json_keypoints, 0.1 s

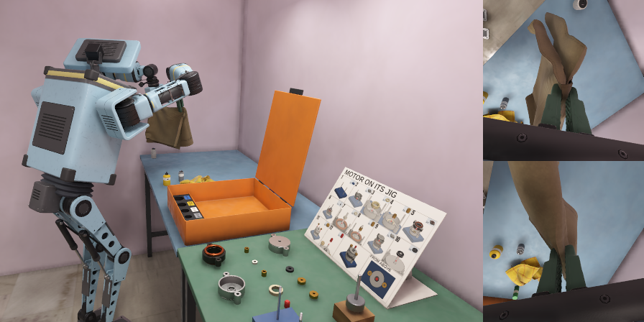R 551 -91 368, 21 -5 -98, 98 1 21, 7. L 549 89 370, 21 -5 -98, 98 1 21, 8. Base. Camera -907 -1416 642, 82 51 -28, 54 -84 5
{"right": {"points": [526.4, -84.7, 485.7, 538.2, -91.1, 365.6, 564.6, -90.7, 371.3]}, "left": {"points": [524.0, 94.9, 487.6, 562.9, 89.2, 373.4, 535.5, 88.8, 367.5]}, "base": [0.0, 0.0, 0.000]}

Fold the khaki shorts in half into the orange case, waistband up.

{"right": {"points": [525.7, -85.1, 486.3, 538.4, -91.6, 366.5, 563.4, -91.3, 371.8]}, "left": {"points": [523.3, 94.4, 488.4, 560.9, 88.9, 373.9, 536.3, 88.6, 368.6]}, "base": [-4.4, -24.2, -0.034]}
